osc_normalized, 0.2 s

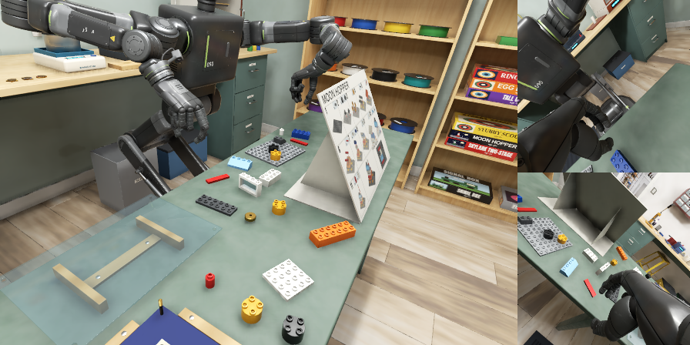R 341 -404 873, 0 0 -100, 99 16 0, 46, tips 15 16 124, 24 77 125, 6 78 125, -10 41 66, -21 39 59. L 422 96 884, 0 0 -100, 99 -16 0, 16, tips 15 -31 124, 24 -62 125, 6 -63 125, -10 -40 66, -22 -40 59. Base. Camera 854 -919 1173, -44 76 -49, 84 54 8

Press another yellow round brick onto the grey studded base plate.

[0.005, 0.009, 0.002, 0.000, 0.000, 0.000, 0.04, 0.000, 0.000, 0.000, 0.000, 0.000, 0.000, 0.000, 0.000, 0.000, 0.000, 0.000, 0.000, 0.000, 0.000, 0.000, 0.005, 0.010, -0.004, 0.000, 0.000, 0.000, 0.66, 0.000, 0.000, 0.000, 0.000, 0.000, 0.000, 0.000, 0.000, 0.000, 0.000, 0.000, 0.000, 0.000, 0.000, 0.000, -0.013, -0.060, 0.017]
